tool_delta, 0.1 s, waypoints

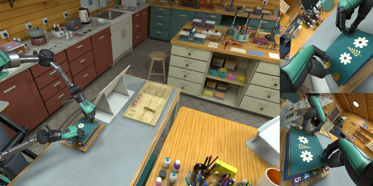R -358 895 712, 36 90 22, 75 -43 50, 2, tips 16 39 124, 23 56 126, 6 56 126, -10 40 66, -21 39 60. L -336 897 861, 1 100 2, -81 0 59, 17, tips 15 -27 125, 24 -58 127, 6 -59 126, -10 -41 66, -21 -39 59. Base. Camera 977, 1 61 79, 100 -1 0

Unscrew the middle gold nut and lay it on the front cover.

R499495507502500500514t499486503i500499500m500499500r500500500l500499499 L499499501500501489483t500492498i499502498m500505498r500500498l500500498 B500500500
